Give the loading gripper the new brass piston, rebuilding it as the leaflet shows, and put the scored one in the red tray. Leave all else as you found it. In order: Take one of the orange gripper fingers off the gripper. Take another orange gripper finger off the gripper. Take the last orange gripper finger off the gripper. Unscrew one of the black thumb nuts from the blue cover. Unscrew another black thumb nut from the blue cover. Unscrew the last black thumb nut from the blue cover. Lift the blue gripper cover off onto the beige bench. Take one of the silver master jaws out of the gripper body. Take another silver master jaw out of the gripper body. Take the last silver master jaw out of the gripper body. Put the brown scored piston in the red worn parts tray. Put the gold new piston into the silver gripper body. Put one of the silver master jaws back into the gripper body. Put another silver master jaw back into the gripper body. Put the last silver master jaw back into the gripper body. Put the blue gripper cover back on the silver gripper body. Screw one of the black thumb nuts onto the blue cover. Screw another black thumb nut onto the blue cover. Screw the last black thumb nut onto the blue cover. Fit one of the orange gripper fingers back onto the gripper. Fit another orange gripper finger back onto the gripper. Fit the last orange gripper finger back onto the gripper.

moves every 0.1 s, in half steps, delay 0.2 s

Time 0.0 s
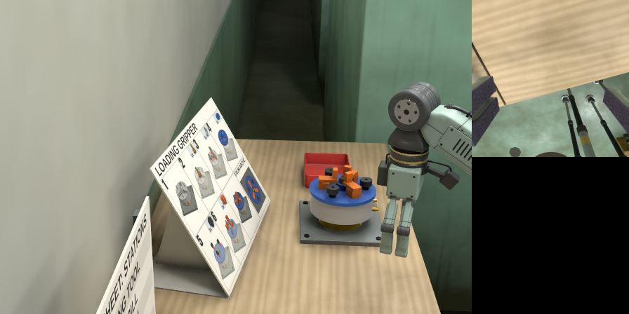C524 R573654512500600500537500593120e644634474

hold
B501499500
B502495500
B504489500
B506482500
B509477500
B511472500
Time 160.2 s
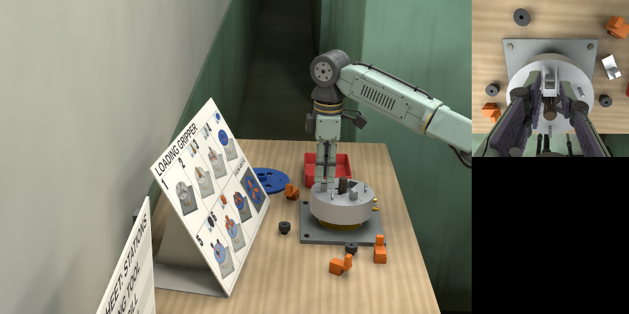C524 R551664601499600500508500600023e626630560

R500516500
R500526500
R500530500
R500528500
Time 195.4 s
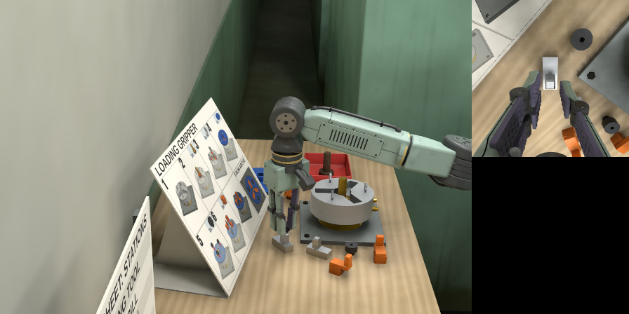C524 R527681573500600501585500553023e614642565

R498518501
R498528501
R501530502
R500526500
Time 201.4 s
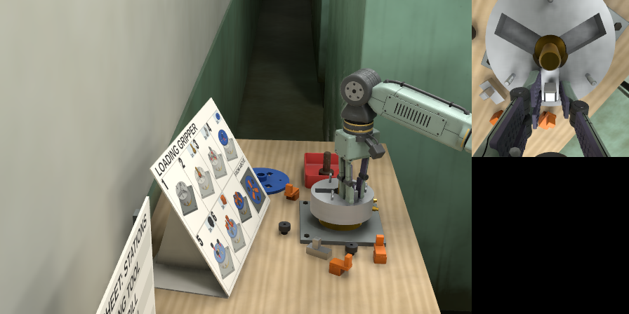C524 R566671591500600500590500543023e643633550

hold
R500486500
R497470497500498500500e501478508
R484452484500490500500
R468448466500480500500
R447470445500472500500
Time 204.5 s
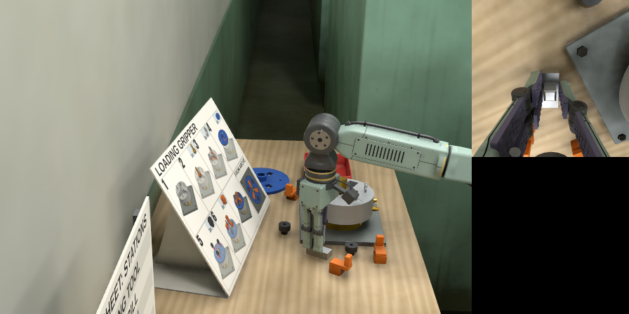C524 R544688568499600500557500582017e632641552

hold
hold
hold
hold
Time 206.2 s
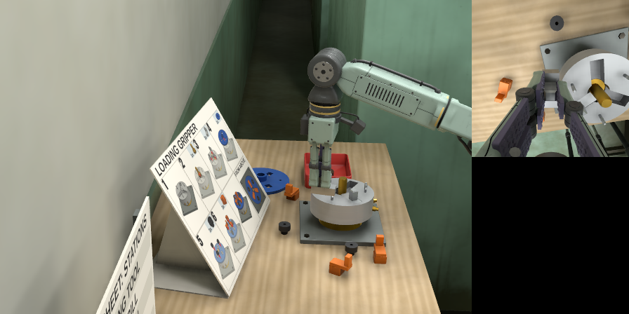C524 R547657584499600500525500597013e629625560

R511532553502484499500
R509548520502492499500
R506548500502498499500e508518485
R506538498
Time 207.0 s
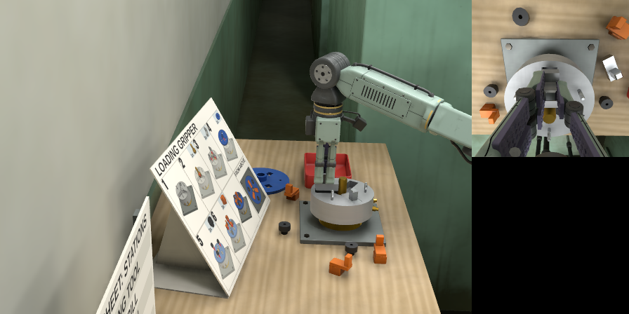C524 R551665601499600500507500600013e627628560

R500502500
R499504498
R499506498
R500508500
R500510500
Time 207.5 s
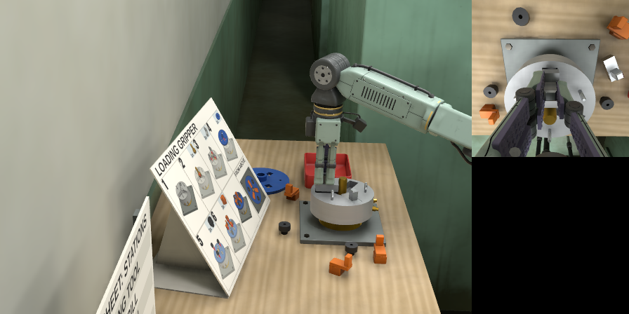C524 R551666601499600500507500600013e627629560

R500510500
hold
hold
hold
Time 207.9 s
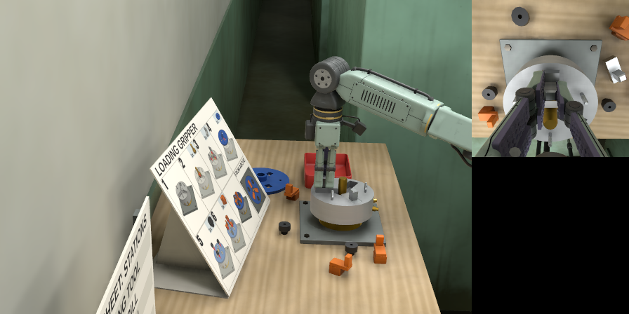C524 R551668601499600500507500600013e627630559

R500504500
R500508500
R500510500
R500508500
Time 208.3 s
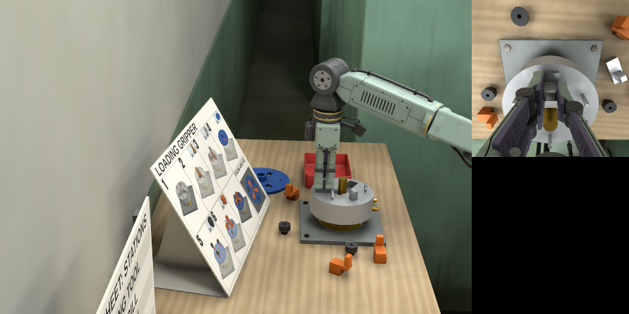C524 R551669601499600500507500600013e627630559

R500508500
R500508500500500500514
R500506500500500500509
hold
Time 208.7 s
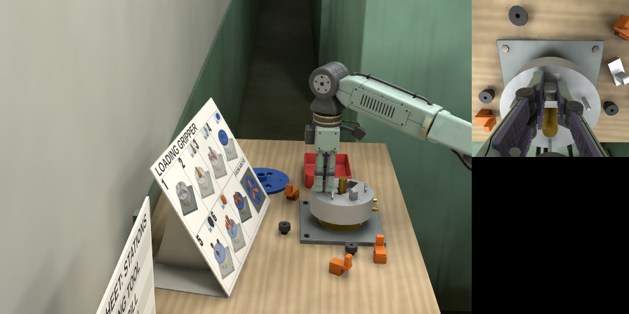C524 R551671601499600500507500600013e627631559

hold
hold
hold
R500490500
R501476502
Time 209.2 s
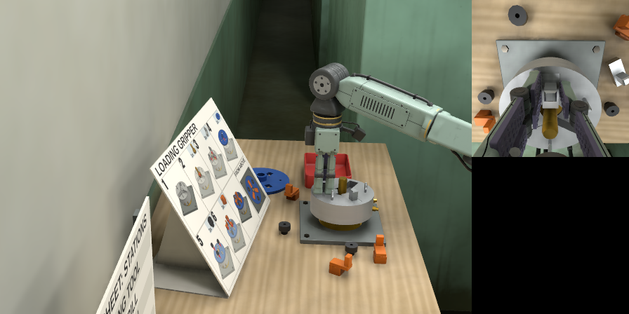C524 R551671601499600500507500600023e627632558

R502454512500494500500e497468516
R505442528500488500500
R510452558500480500500
R514474584500472500500e475484527
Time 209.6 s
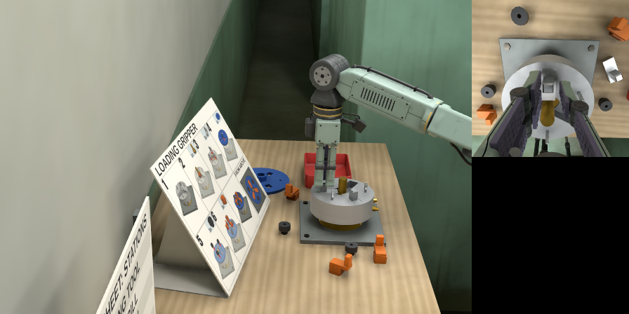C524 R551665603500600500505500600023e627629560

R516500596500468500500e464502526
R516520596500468500500
R513544582500468500500
R512564570500468500500
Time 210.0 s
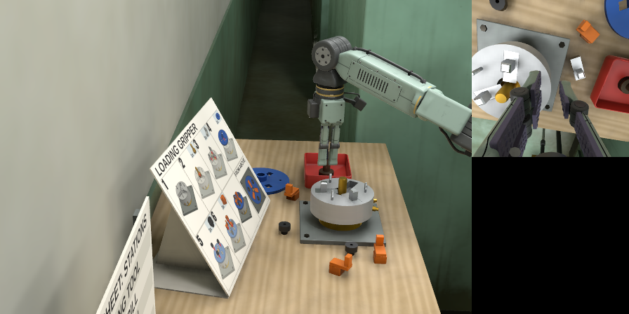C524 R554661619499600500485500599023e623625565

R509576548502470499500e484516503
R505576528502474499500e491518497
R502560512500480500500e496516495
R501538504501488502500e499512496
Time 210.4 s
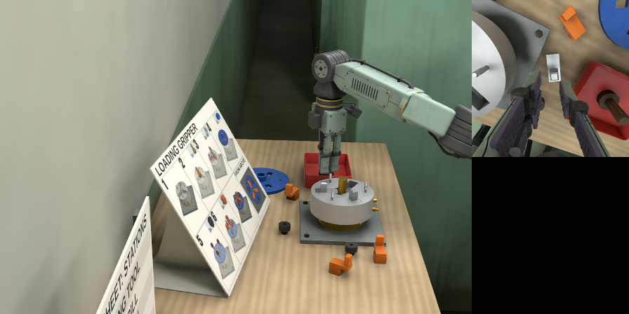C524 R556672632500600499466501594023e618627568

R501516502
hold
R500500500
hold
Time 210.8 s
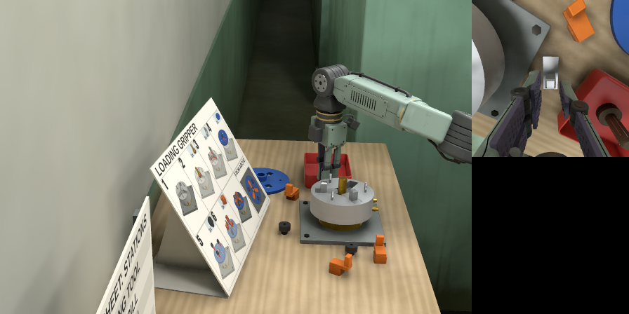C524 R556681633499600500457500590023e617629567

R500502500
R500508500
R500516500
R500526500
R500530500
R500526500
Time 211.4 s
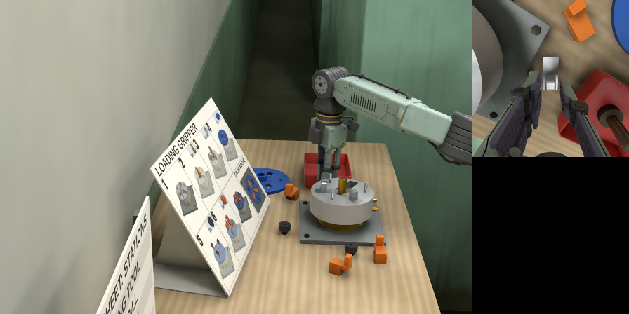C524 R556683633499600500457500590023e617630567

R500518500
R500510500
hold
hold
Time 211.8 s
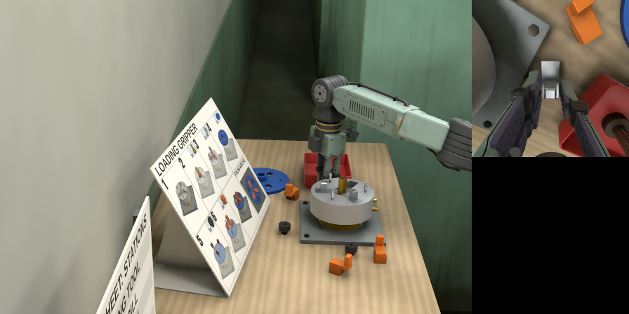C524 R556688633499600500457500590023e616633566

R500500500500500500484
hold
hold
hold
hold
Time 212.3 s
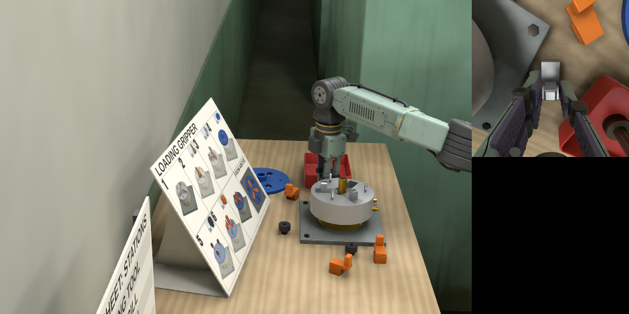C524 R556688633499600500457500590021e616633566

hold
hold
hold
hold
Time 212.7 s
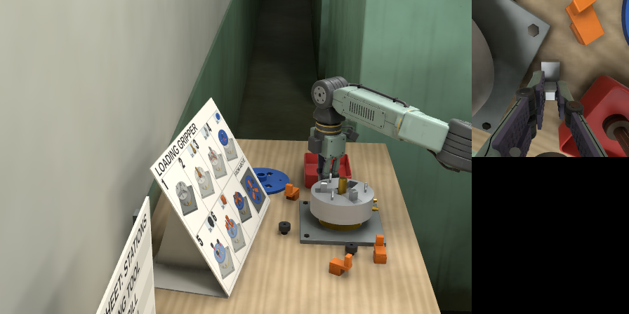C524 R556688633499600500457500590014e616633566

hold
R500484500
R500466500500496500500
R501436497500486500500e511462509
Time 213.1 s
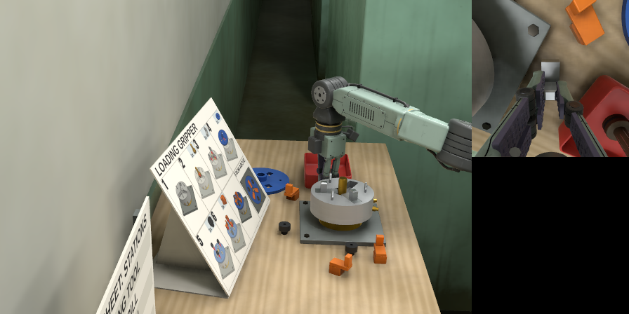C524 R556688633499600500457500590013e616633566

R505412490500474500500e518448511
R510394480500466500500e527448506
R518394465500464500500e523474495
R527406447500464500500e529494480
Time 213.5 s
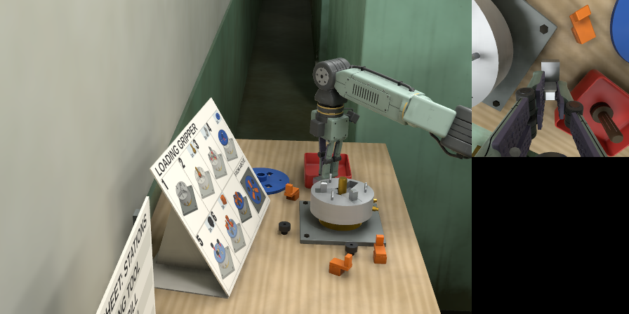C524 R557674632499600500446500584013e618627568

R537422430499464498500e538506467
R545454417499464498500e554510458
R545488417499466498500e563510455
R529524440499478498500e554508464
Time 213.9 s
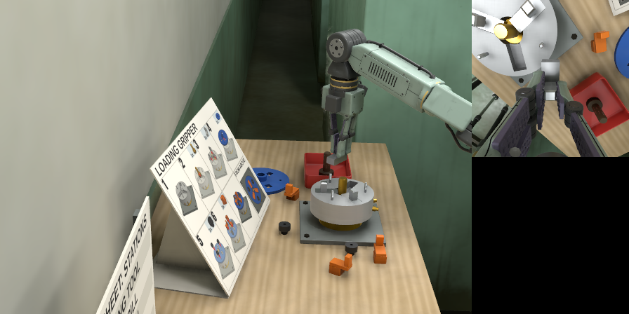C524 R563656620499600500426499567013e625624564

R509546470499490498500e531506480
R499550490e513510488
R498540494
R499520496
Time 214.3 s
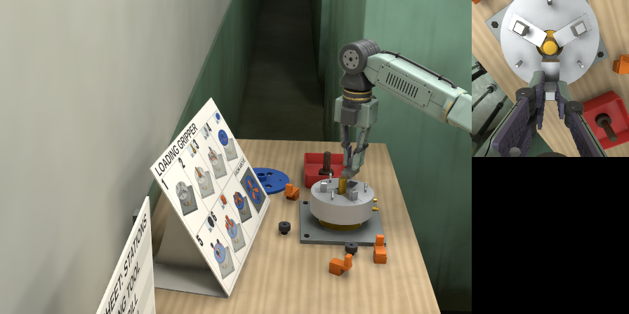C524 R568662610500600500417500556013e635625556

hold
hold
hold
R500502500
R500504500
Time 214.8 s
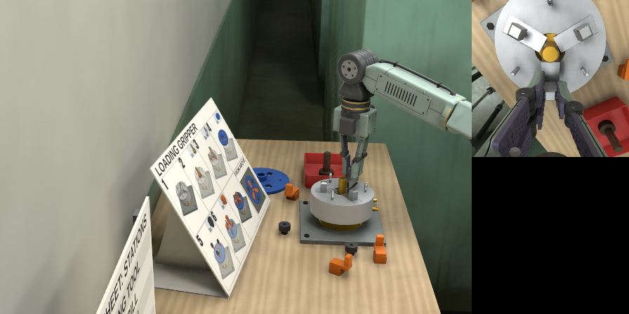C524 R568665609500600500418500557013e636628555

R500506500
R500508500
R502510499
R500510500
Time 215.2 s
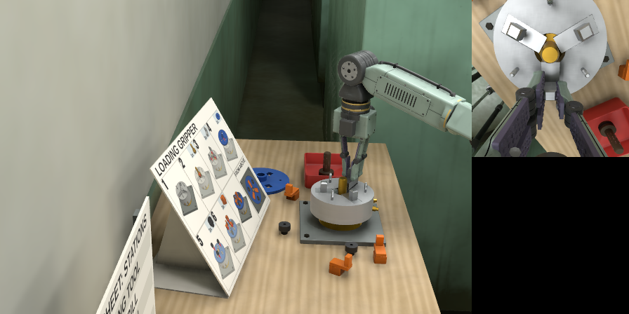C524 R568666609500600500418500557013e636628555

hold
hold
hold
R500504500
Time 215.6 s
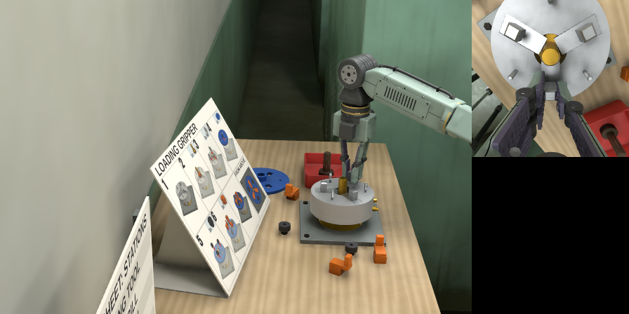C524 R568668609500600500417500556013e636629555

R500508500
R500510500
R501510502
R501508502
R501508502501500502514
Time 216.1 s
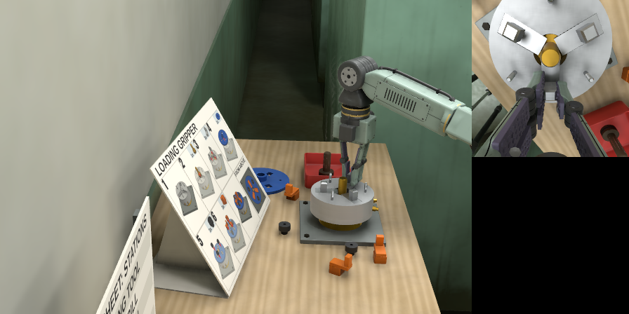C524 R568670609500600500417500557013e636630554

R500506500500500500509
hold
hold
hold
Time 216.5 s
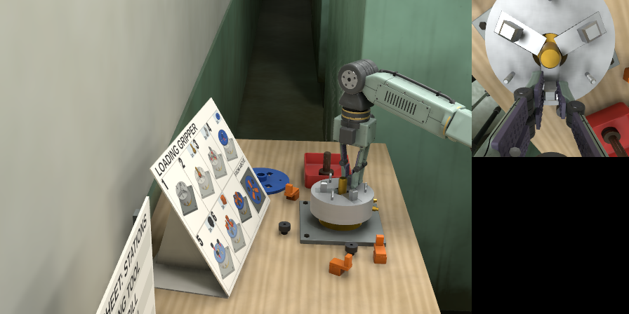C524 R568671609500600499418500557019e636631554

hold
R500488500
R497472503500500500517
R487450512500504500500e487472519
R472440526500510500500e470466532
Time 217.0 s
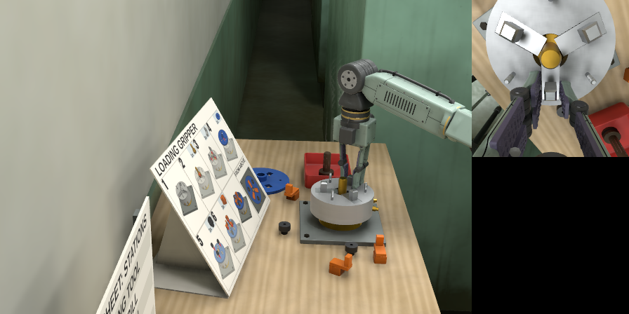C524 R568670609500600500417500556023e636630554

R448460548500516500500e443476545
R431492566500520500500e421494554
R419518576500522500500e414506561
R419528576501522502500e416512564
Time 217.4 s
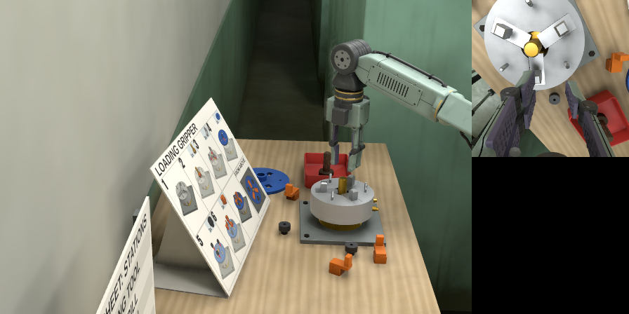C524 R562660614500600500421500561040e629625560

R422534573499520503500e424518564
R422540573499522503500e425522568
R424544572501522502500e431526568
R424546570501522502500e435526573
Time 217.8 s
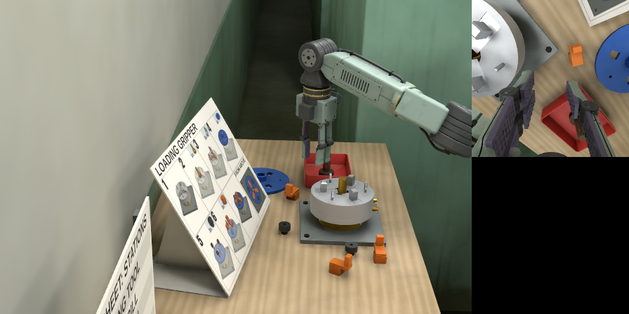C524 R548664628500600500430500572039e612627574

R426548570501520502500e440528576
R427550567501520502500e445532578
R430552564501520502500e453532578
R437552560501520502500
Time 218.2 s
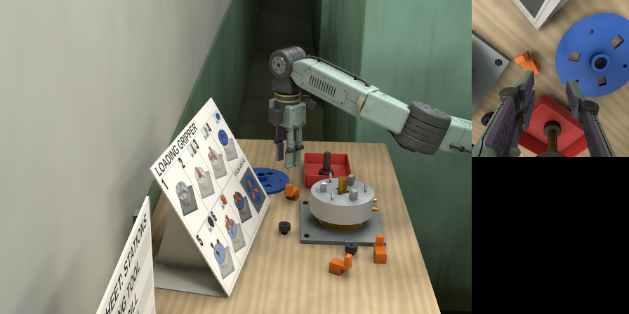C524 R530674644501600500443501582039e598632589

R455542544499516503500
R472532526499510503500
R488518508
hold
